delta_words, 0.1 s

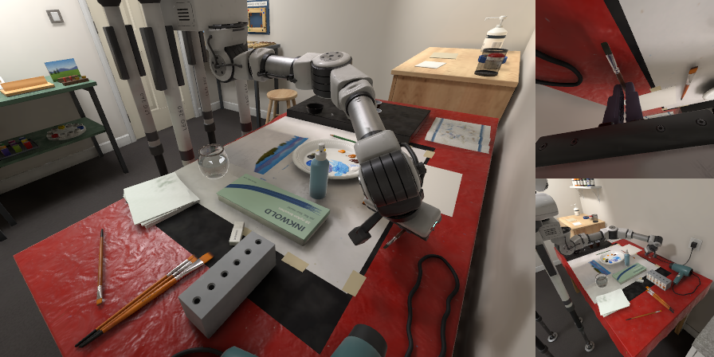R 265 383 376, 48 79 38, -62 0 79, 5. Base. Camera 417, -2 56 83, 100 4 0

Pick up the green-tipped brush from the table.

R down 12 away 1 ccw 3 close 5
